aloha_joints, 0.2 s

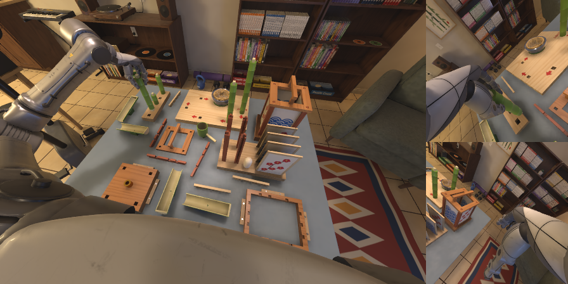R joints 9 93 29 128 96 -86 33, 472 -438 416, 0 0 -100, 99 17 0, 104, tips 9 -10 133, 25 112 135, 6 113 135, -11 113 131. L joints 27 69 -9 111 68 -77 18, 625 451 222, 0 0 -100, -97 25 0, 20, tips 15 -30 134, 25 -66 135, 7 -66 136, -11 -60 132. Torso joints 689. Base. Head 12 55. Camera 124 15 597, 56 12 -82, 21 -98 0
[0.469, 1.201, -0.158, 1.943, 1.180, -1.345, 0.313, 0.20, 0.015, -0.030, 0.134, 0.025, -0.066, 0.135, 0.007, -0.066, 0.136, -0.011, -0.060, 0.132, 0.149, 1.627, 0.514, 2.228, 1.681, -1.499, 0.581, 1.00, 0.009, -0.010, 0.133, 0.025, 0.112, 0.135, 0.006, 0.113, 0.135, -0.011, 0.113, 0.131, 0.689, 0.000, 0.000, 0.000, 0.208, 0.961]

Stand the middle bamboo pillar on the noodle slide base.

[0.544, 1.147, -0.238, 2.006, 1.110, -1.390, 0.426, 0.05, 0.017, -0.056, 0.126, 0.023, -0.053, 0.130, 0.006, -0.056, 0.131, -0.011, -0.060, 0.132, 0.149, 1.626, 0.515, 2.228, 1.682, -1.500, 0.581, 1.00, 0.009, -0.010, 0.133, 0.025, 0.112, 0.135, 0.007, 0.113, 0.135, -0.011, 0.113, 0.131, 0.689, 0.000, 0.000, 0.000, 0.210, 0.960]
